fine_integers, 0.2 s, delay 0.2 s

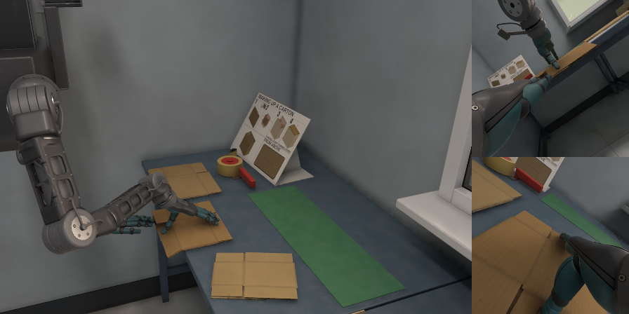R 437 -149 793, -1 0 -100, 100 0 -1, 96, tips 13 -31 113, 27 149 89, 9 157 97, -17 146 96. L 250 -78 732, 45 0 -89, -89 -2 -45, 29, tips 56 -104 75, 27 -143 97, 4 -153 102, -17 -145 98. Base. Camera 178 -1431 1652, 29 86 -41, 95 -32 1
43746,-14874,79312,-22132,-22199,29,9600,1315,-3099,11345,2712,14916,8931,872,15694,9712,-1705,14564,9626,24968,-7801,73222,-19782,19485,-4746,2918,5570,-10386,7451,2688,-14316,9702,416,-15292,10204,-1733,-14481,9758,0,0,0

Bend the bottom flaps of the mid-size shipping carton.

43409,-15322,77908,-21911,-22342,237,9600,655,-847,12356,2701,14906,9024,1299,14768,10728,-1895,14135,10098,27531,-7755,73936,-19796,19497,-4747,2886,5584,-10415,7471,2729,-14280,9664,417,-15290,10208,-1741,-14478,9762,3,0,1
